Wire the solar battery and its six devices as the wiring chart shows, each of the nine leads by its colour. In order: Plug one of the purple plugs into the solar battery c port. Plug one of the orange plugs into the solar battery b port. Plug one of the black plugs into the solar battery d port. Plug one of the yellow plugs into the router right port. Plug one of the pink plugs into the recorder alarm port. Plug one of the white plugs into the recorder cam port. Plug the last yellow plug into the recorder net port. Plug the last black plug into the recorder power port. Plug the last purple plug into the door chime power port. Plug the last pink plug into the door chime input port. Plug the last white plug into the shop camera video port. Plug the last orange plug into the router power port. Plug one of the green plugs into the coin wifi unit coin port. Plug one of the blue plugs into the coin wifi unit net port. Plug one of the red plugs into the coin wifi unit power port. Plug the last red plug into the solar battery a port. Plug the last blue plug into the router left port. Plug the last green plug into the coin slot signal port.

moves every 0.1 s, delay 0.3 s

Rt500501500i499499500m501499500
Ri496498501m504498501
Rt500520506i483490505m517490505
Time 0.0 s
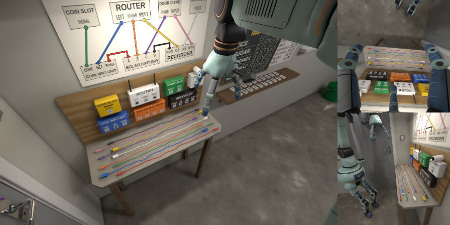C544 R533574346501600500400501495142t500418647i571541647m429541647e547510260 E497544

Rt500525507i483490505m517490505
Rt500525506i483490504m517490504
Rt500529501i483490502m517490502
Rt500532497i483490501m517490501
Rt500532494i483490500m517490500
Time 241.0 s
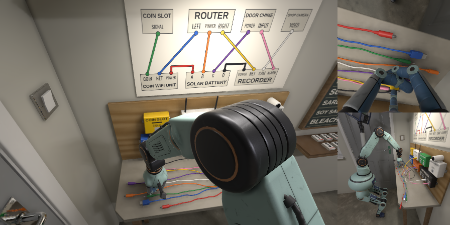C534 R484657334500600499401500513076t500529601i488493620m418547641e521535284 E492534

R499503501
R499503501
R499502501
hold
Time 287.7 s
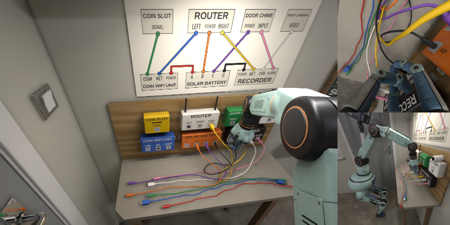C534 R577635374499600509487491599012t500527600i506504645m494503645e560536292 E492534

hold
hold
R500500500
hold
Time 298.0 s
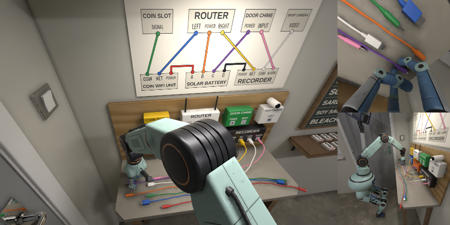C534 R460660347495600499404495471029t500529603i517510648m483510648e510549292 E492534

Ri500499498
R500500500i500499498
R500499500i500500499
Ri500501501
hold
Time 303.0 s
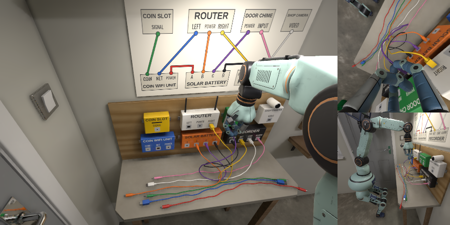C534 R564601362499600502478498597012t500529603i506503645m494503645e552523276 E492534

R499501513
hold
R500500500
hold
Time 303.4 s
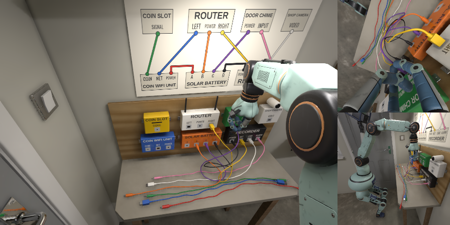C534 R570603372499600501487499599013t500529603i506503645m494503645e556530286 E492534

hold
R501502502501500499500
R503505504
R503506504
R503506504500500499500
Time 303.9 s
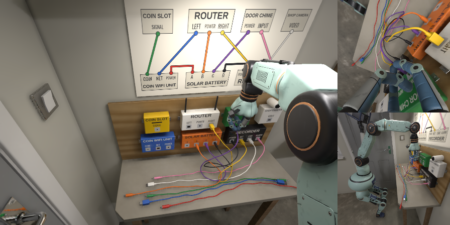C534 R570603372499600501487499599013t500529603i506503645m494503645e556531287 E492534

R503505504
R502504504
hold
hold
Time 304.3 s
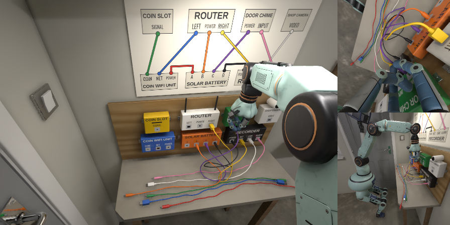C534 R571605374501600502487498599012t500529603i506503645m494503645e557532288 E492534

hold
R501500501
R501502502
R501503503
R500501504
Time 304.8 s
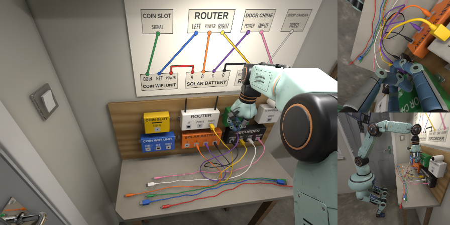C534 R572606375501600502487498599013t500529603i506503645m494503645e557533289 E492534

R500499504503500500500
R500498503507499501500
R501496501510499502500
R501494501512500502500
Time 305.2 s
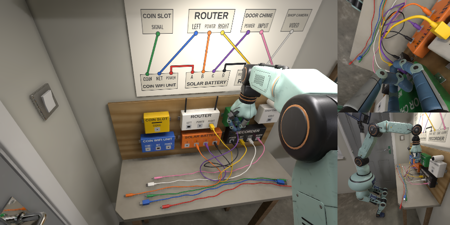C534 R572607376501600502487498599012t500529603i506503645m494503645e557534290 E492534

R500495501514500502500
R501495501515500502500t500499499i492499496m508499496
R501495502512500501500i488499493m512500493
R500497503t500499500i484501491m515501491
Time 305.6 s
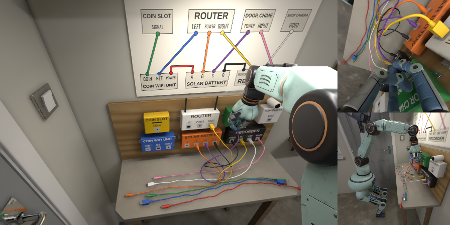C534 R572606377499599514486486598012t500529603i506501645m494501645e557529284 E492534

R500499503t500500501i480502490m519503490
R500499503i480502489m520502489
Rt500500498
hold
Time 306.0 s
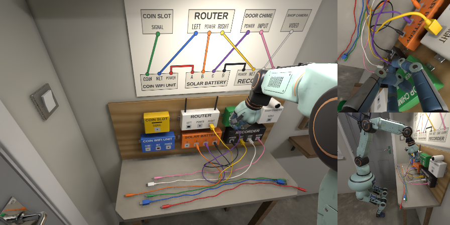C534 R572605377497596529486471595012t500528602i507498644m493499644e556524277 E492534

hold
R499499504
R499499506
R499500507
R499500508
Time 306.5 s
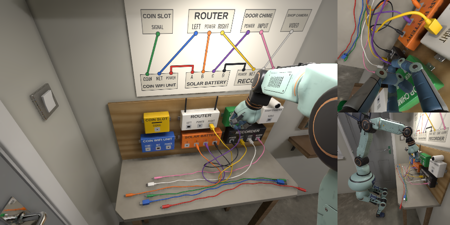C534 R573605377497596529486471595012t500528600i507498644m493499644e556524277 E492534

R498500508
R498499509
R498499510
R498500510
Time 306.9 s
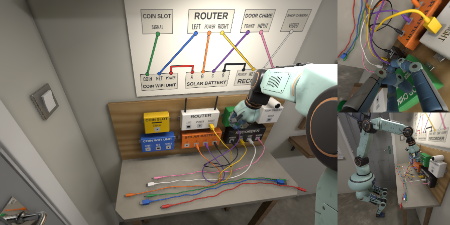C534 R572605379497596529486471595013t500528600i507496643m493497643e556525279 E492534

R498500509
hold
hold
R500499501
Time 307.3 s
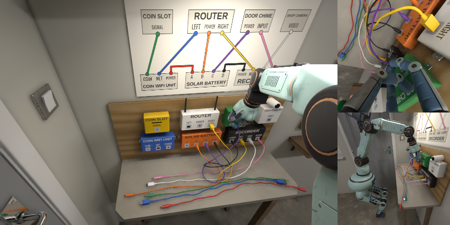C534 R572605381497596529486471595015t500528600i507494642m493495642e556526280 E492534

R500499496
R501499493
R501499492
R501499494
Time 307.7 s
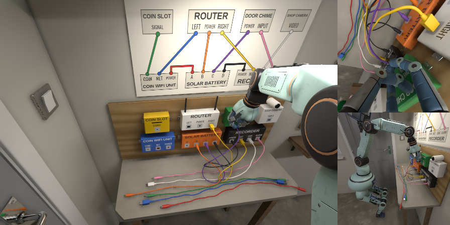C534 R572605380497596529486471595014t500528600i507495642m493495642e556526280 E492534

hold
R500498499
hold
Rt500500499i501501499m500500499
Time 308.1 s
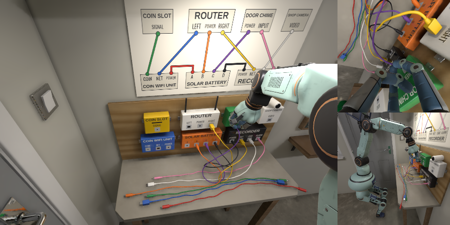C534 R572605377497595529486470595012t500528600i507503645m493503645e556524277 E492534

Ri507504500m493504500
hold
Rt500500501i507504499m493504499
Rt500500502i507504501m493504501
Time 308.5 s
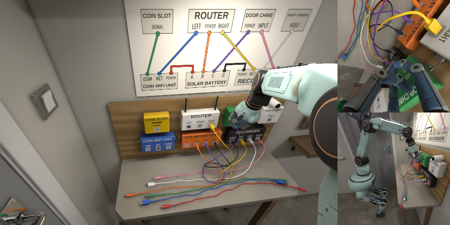C534 R572605377497596529486470595013t500528600i507503645m493503645e556524277 E492534

Rt500500502i504503502m496503502
Rt500500502
hold
Rt500500498
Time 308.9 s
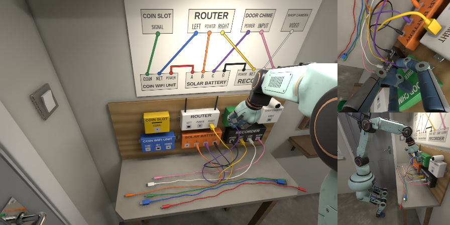C534 R572605377497595530486470594025t500528600i515508644m485508644e556524277 E492534

hold
hold
hold
R501492496
R499485492500499500500t500500501
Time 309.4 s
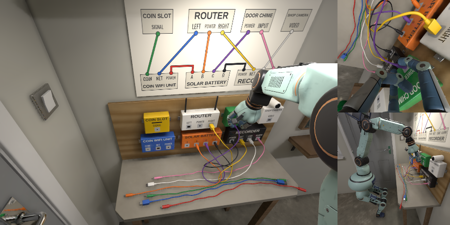C534 R572605377497595530486470594029t500528600i517509646m483510646e556524277 E492534

R491484489499495500500t500500502
R481487488499490500500
R472493489498486500500t500500502
R467499490497483500500
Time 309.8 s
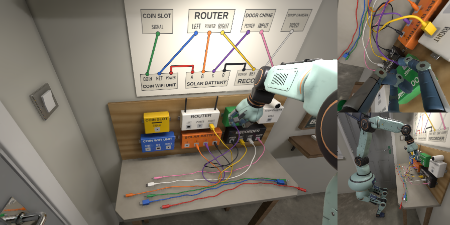C534 R572600375496595530485470594029t500528600i517510646m483510646e555522275 E492534

R466502491497482500500
R465502492497482500500
R465503491498483499500
R465505491498482499500
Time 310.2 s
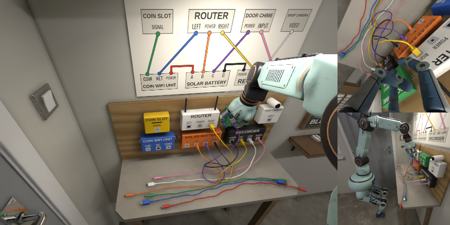C534 R559598370491596525464473589029t500528603i517510646m483510646e553520271 E492534

R466507492498482499500
R467510493497483499500
R469514493497483499500
R469517493498482499500
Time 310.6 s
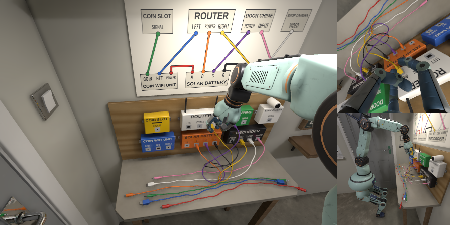C534 R544600366487597519441477577029t500528603i517510646m483510646e550519270 E492534

R471519494499482498500
R471521494499482498500
R471522494498483498500
R471523494498483498500
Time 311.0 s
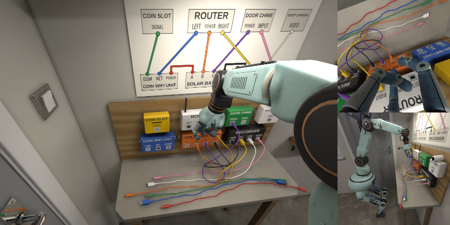C534 R530606363485598512422481560029t500528603i517510646m483510646e547521272 E492534

R471523494499482498500
R471523493499482498500
R471523493500483498500
R471522494500483498500
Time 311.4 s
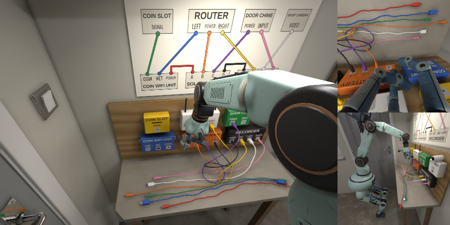C534 R518616360486599506408485537029t500528603i517510646m483510646e543523276 E492534

R471522494500482498500
R471523494500482498500
R471524494500483498500
R471523494500483498500
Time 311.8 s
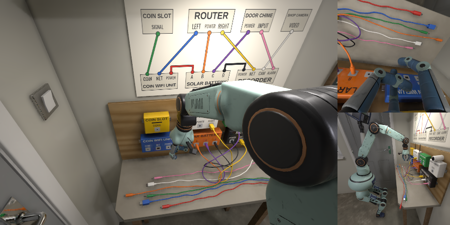C534 R505626357489599502401489512029t500528603i517510646m483510646e537527280 E492534

R471522494500483498500
R474520494500485498500
R479516495501488499500
R486511497501491499500
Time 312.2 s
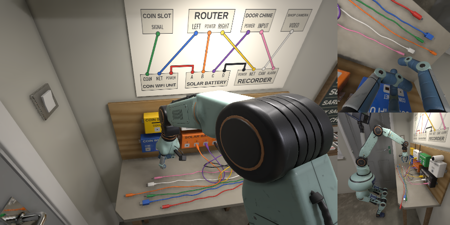C534 R492636354493600499401493485029t500528603i517510646m483510646e530532285 E492534

R493506498
hold
hold
hold
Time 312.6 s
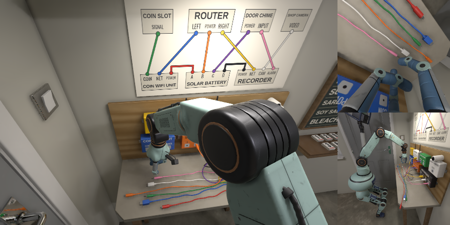C534 R484643352495600499405495469029t500528603i517510646m483510646e525536288 E492534

R504508502500498500500
R508517504500497500500
R512524505500497500500
R513528505500497500500
R509526503
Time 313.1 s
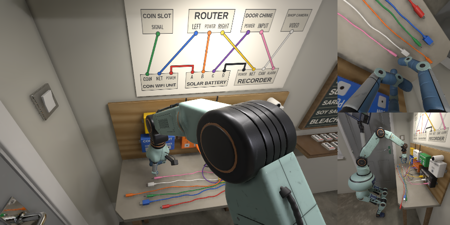C534 R485644352495600499406495468029t500528603i517510646m483510646e524537289 E492534

R505521502500499500500
R502515501
R501512500
hold
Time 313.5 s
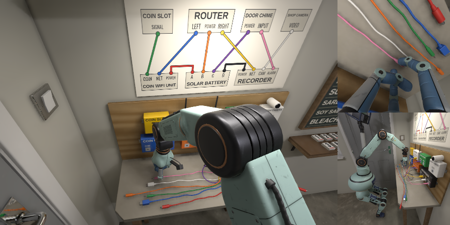C534 R489655354495600498407495464029t500528603i517510646m483510646e524542293 E492534

R500501500
hold
hold
R500501500m501499501
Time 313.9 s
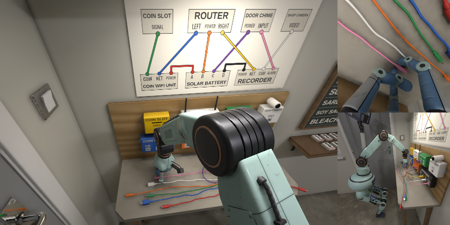C534 R490660354495600498407495463029t500528603i517510646m483510646e524544295 E492534

hold
hold
hold
R500500499
R499498499m499500500
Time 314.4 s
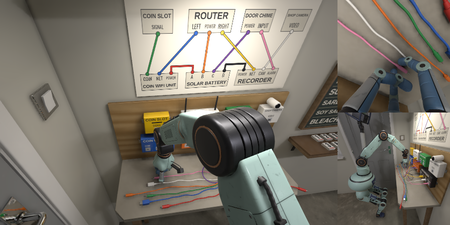C534 R490660355495600499407495463028t500528603i517510646m484509647e524544295 E492534

R499499499
hold
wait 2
Ri490495498m511494497
hold
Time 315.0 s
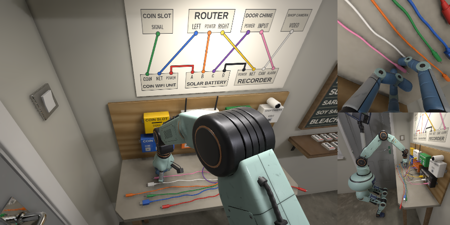C534 R489660354495600498407495463028t500528603i517510646m483509647e524544295 E492534

Ri490494498m511494497
Ri490494496m509495496
Ri491495496m508496496
Ri488494494m513495493
Ri486496493m515496492
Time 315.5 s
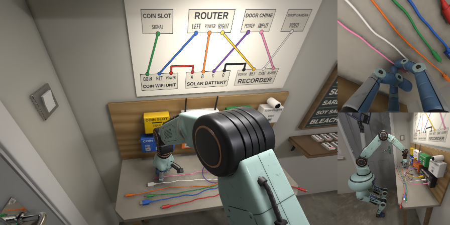C534 R489660354495600498407495463014t500528603i508505644m493504644e524544295 E492534

Rt500500497i484497491m517498490
Ri482499490m519501490
Ri480502490m520502490
Rm520502489
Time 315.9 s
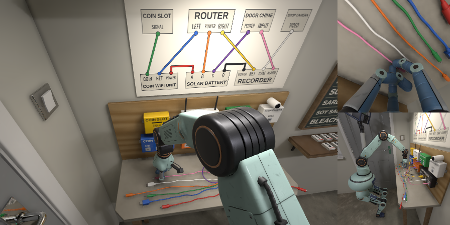C534 R489660354495600498407495463012t500528603i508501645m493500644e524544295 E492534

hold
Rt500500501i501496500m500502501
Ri515496503m487506508
Rt500500502i514497503m487506508
